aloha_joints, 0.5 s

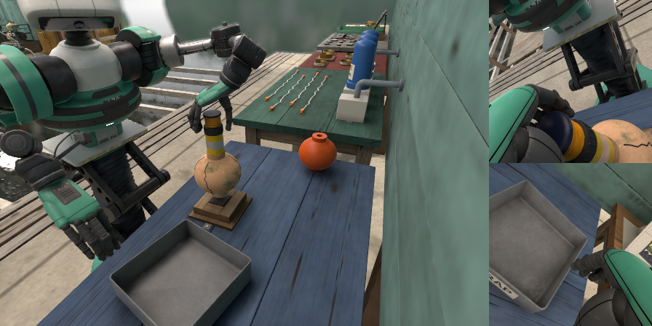R joints 23 108 -30 144 56 -48 65, 372 -286 906, -7 0 -100, 100 0 -7, 96, tips 15 -12 123, 21 106 124, 4 106 125, -13 107 122, -28 104 102. L joints 108 33 -94 86 135 -100 -99, 427 82 1021, 0 0 -100, 91 41 0, 66, tips 15 -6 124, 21 -87 125, 4 -87 125, -12 -88 122, -27 -88 109. Torso joints 236. Base. Camera 868 -473 1335, -45 72 -53, 86 51 -3
[1.880, 0.575, -1.633, 1.495, 2.355, -1.740, -1.729, 0.69, 0.015, -0.006, 0.124, 0.021, -0.087, 0.125, 0.004, -0.087, 0.125, -0.012, -0.088, 0.122, -0.027, -0.088, 0.109, 0.397, 1.889, -0.531, 2.516, 0.985, -0.841, 1.137, 1.00, 0.015, -0.012, 0.123, 0.021, 0.106, 0.124, 0.004, 0.106, 0.125, -0.013, 0.107, 0.122, -0.028, 0.104, 0.102, 0.236, 0.000, 0.000, 0.000]

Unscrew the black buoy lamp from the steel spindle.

[2.059, 0.302, -1.871, 1.406, 2.263, -2.022, -2.583, 0.45, 0.015, -0.020, 0.124, 0.021, -0.075, 0.125, 0.004, -0.075, 0.125, -0.012, -0.075, 0.122, -0.028, -0.079, 0.110, 0.397, 1.888, -0.529, 2.516, 0.987, -0.842, 1.137, 1.00, 0.015, -0.012, 0.123, 0.021, 0.106, 0.124, 0.004, 0.106, 0.125, -0.013, 0.107, 0.122, -0.028, 0.104, 0.102, 0.236, 0.000, 0.000, 0.000]
